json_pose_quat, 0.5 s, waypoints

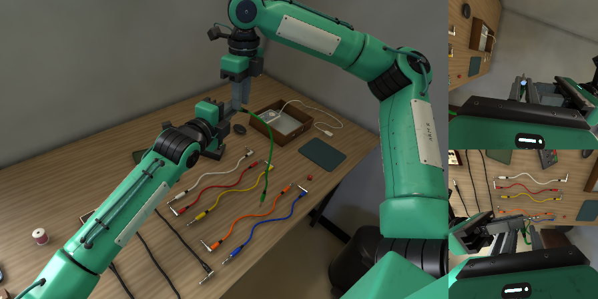R 543 -342 374, -14 0 -99, 12 -99 -1, 27. L 559 -333 351, 14 -99 -1, 11 1 99, 12. Camera 224 149 735, 43 -61 -67, -75 -65 12
{"right": {"position": [0.543, -0.342, 0.374], "rotation": [0.003, -0.996, -0.061, 0.071], "gripper": 0.027}, "left": {"position": [0.559, -0.333, 0.351], "rotation": [0.704, 0.705, 0.086, 0.010], "gripper": 0.012}}

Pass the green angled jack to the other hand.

{"right": {"position": [0.579, -0.344, 0.371], "rotation": [0.011, -0.993, -0.094, 0.073], "gripper": 0.049}, "left": {"position": [0.593, -0.327, 0.349], "rotation": [0.696, 0.709, 0.109, 0.033], "gripper": 0.000}}
